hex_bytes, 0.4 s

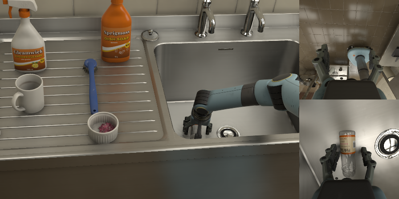R 271 1330 1317, 2 94 34, 99 1 -11, 68. L -43 1075 225, 3 100 0, -14 0 99, 104. Camera 1959, 5 67 74, 100 -7 0

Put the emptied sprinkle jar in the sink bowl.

8417D47808088027FF2928007FF800800800800000
